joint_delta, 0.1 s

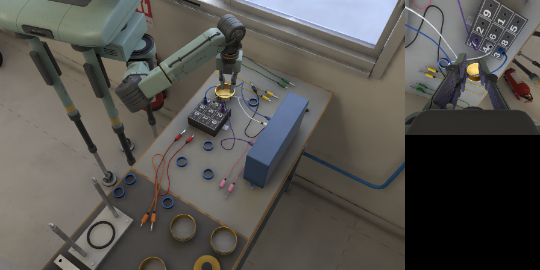R joints 70 115 -61 105 124 -109 128, 609 -66 1064, -1 0 -100, -99 -16 1, 21. Torso joints 590. Base. Camera 808 -895 1963, -20 54 -82, 95 31 -3

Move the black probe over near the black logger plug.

R410506483468486506482500 T499 B500500500
